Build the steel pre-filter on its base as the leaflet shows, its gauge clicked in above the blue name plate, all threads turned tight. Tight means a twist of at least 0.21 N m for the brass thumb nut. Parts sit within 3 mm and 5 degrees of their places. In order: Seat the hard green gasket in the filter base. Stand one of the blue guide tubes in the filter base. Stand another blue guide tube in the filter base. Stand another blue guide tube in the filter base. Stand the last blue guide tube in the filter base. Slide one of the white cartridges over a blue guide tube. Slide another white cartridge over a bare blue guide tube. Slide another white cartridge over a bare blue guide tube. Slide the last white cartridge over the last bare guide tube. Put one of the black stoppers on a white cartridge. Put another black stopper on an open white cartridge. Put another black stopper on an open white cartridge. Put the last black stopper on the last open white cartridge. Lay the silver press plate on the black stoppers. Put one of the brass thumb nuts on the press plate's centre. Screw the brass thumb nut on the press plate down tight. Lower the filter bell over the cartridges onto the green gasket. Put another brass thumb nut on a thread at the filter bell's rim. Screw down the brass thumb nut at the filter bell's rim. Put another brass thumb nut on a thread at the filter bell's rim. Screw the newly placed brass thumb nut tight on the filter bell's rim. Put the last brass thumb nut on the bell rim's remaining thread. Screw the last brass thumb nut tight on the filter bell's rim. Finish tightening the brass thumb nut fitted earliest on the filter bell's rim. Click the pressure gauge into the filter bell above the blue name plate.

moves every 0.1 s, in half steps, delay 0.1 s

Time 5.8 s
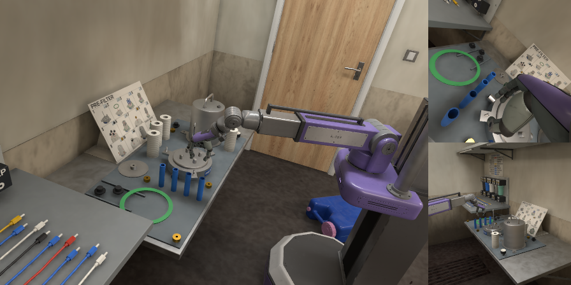C529 R502669515501600500402500522039t515519622i523573623m506572623r491532579l482532570e555620515

R449548402t501514496i499490498m499491497r500499496l501500498
R450552404t500502500i500499500m499500500r500500499l500500501
R453558405t500505499i500498500m500499500l500500501
R455564411t501512497i500496499m500496499r500499496l501500498
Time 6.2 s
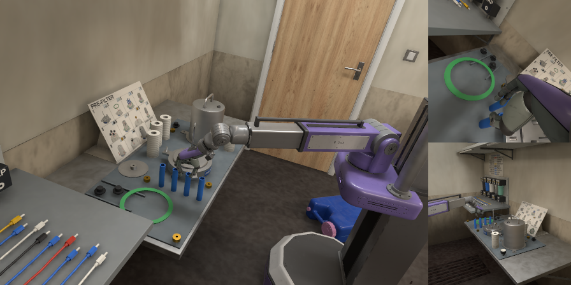C529 R492679495501600500402501521022t516528620i523566622m506565621r491531577l482532569e544628498

R463574418t499498501i501503500m501503501r500499500l500501501
R469580431r500500501
R482572455
R493558479
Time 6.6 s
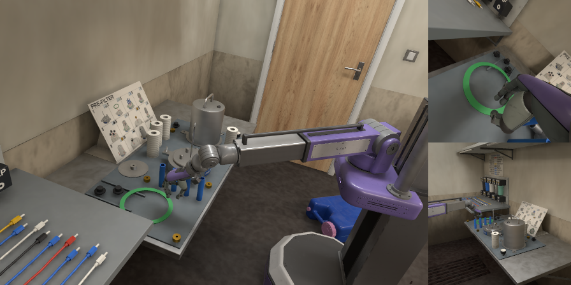C529 R484694478501600500402501521025t515529621i524568622m506568623r491531578l482532569e535641483

R499532494t500499500
Rr500500499
hold
hold
